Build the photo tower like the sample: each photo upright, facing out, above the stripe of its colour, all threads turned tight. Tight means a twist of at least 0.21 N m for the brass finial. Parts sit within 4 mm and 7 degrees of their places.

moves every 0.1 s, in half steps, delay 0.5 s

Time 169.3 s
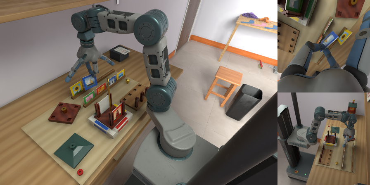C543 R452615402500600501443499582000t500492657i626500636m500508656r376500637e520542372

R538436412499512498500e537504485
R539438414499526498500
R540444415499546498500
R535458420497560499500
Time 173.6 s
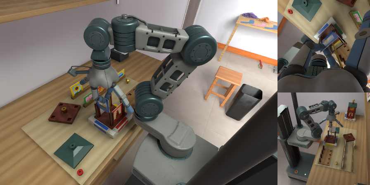C543 R476613353497600502555500584000t500492657i626500636m500508656r376500637e549548356

R500530500
R500514500
hold
hold
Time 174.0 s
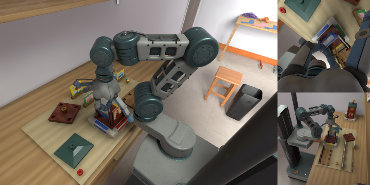C543 R476625354496600503555500583000t500492657i626500636m500508656r376500637e550549356

hold
Rt500493500m500505501
Rt500493499m500505500
Rt500493499m500505500
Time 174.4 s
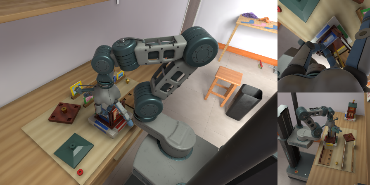C543 R476628354496600502555500583000t500492657i626500636m500508656r376500637e549549355

Rt500493501m500505500
Rt500498502m500504501
hold
Rt500502501
hold
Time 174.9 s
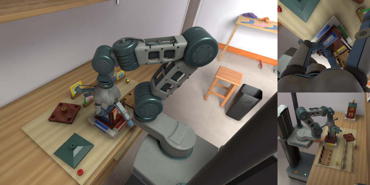C543 R476628354496600502555500583009t500485656i626500636m500513656r376500637e550549355

hold
hold
R500484500
R500470500
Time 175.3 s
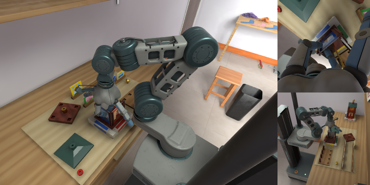C543 R476628354496600502555500583013t500484658i626500636m500516657r376500637e550549355

R501468497
R500472494
R494468479499500498500
R485464467498500494500
R468464468497500493500
R451470479496500495500
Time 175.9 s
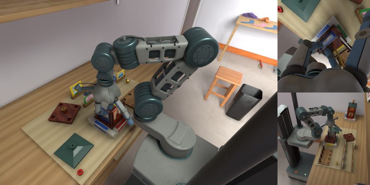C543 R476624354496600502555500583013t500484658i626500636m500516657r376500637e551549356

R434480500
R423492522
R416506542500496500500
R418514558500488500500
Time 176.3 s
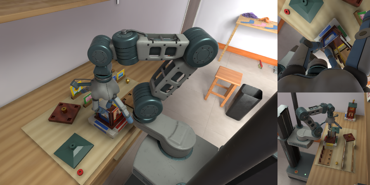C543 R474617349498600501555500583013t500484658i626500636m500516657r376500637e546547354

R423520571501472502500
R428524580501454502500
R436526583501440502500
R441528586501430502500
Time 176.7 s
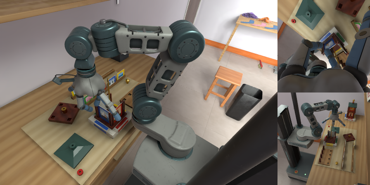C543 R460614350500600500555500584013t500484658i626500636m500516657r376500637e529542351

R449528589501426502500
R456528590501424502500
R461528593501422502500
R466528593501422504500
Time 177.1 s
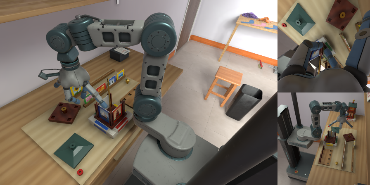C543 R442619367501600499527500596013t500484658i626500636m500516657r376500637e512541356

R470528593501426502500
R476526591501432502500
R483524582499444503500
R490520568500454504500
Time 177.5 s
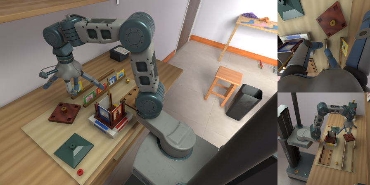C543 R434624383501600499480501598013t500484658i626500636m500516657r376500637e500545366

R495516552500466504500
R495514536499476503500
R497520520501486502500
R499528509501494502500
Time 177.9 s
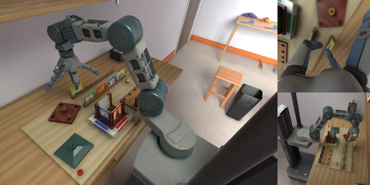C543 R428630402501600499434501575013t500484658i626500636m500516657r376500637e492552376

R500528500498498501500
R502524499498500501500
R502514499
R500504500
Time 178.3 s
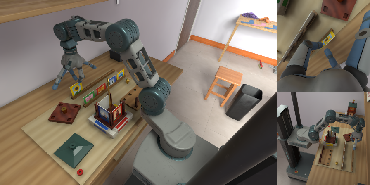C543 R427633413499600498418500558013t500484658i626500636m500516657r376500637e491555382

R500500500
hold
hold
Rt500508499m500495500
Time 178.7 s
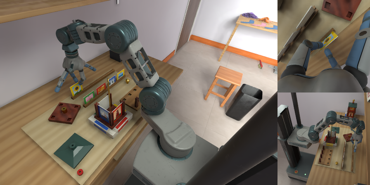C543 R427639413499600497417500556013t500484658i626500636m500516657r376500637e490556383

hold
Rm500495500
Rm500495499
hold
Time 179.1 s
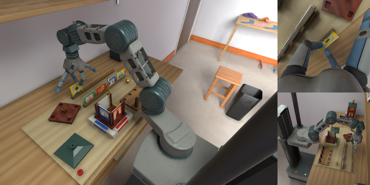C543 R427639413498600497417500556013t500484658i626500636m500516657r376500637e490556383

Rt500501499m500494498
Rt500502499m500492497
Rt500503498m500491495
Rt500504498m500490495
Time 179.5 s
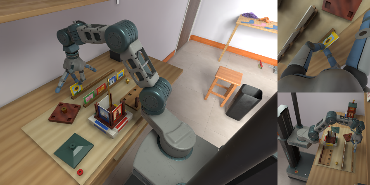C543 R427639413498600497417500556001t500491657i626500636m500511657r376500637e490556383

Rt500505497m500492495
Rt500507497
hold
hold
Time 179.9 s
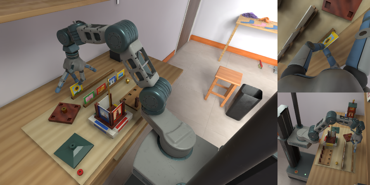C543 R427639413498600497417500556000t500491657i626500636m500508657r376500637e490556383

R500484500
R500472500
R501470497
R504478494500498500500
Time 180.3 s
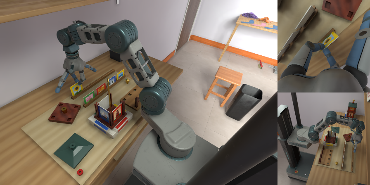C543 R427639413498600497417500556000t500492657i626500636m500509657r376500637e490556383

R512482482502490499500
R524478469503478497500e528482485
R535464454503462497500
R543450446504448499500
